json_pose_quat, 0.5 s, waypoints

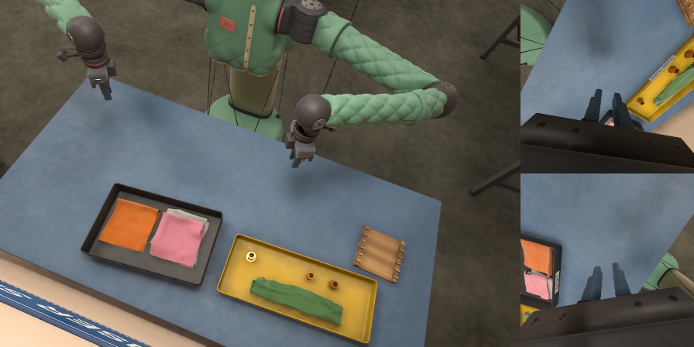R 648 -244 243, 11 1 -99, -82 -56 -9, 20. L 641 379 243, 11 0 -99, 89 44 10, 20. Base. Camera 1150 373 1089, -45 -8 -89, -35 93 9
{"right": {"position": [0.648, -0.244, 0.243], "rotation": [0.028, -0.883, 0.466, -0.046], "gripper": 0.020}, "left": {"position": [0.641, 0.379, 0.243], "rotation": [0.047, 0.527, 0.848, 0.030], "gripper": 0.020}, "base": [0.000, 0.000, 0.000]}

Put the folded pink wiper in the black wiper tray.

{"right": {"position": [0.639, -0.254, 0.242], "rotation": [0.023, -0.888, 0.457, -0.042]}, "left": {"position": [0.631, 0.385, 0.243], "rotation": [0.040, 0.520, 0.853, 0.029]}}
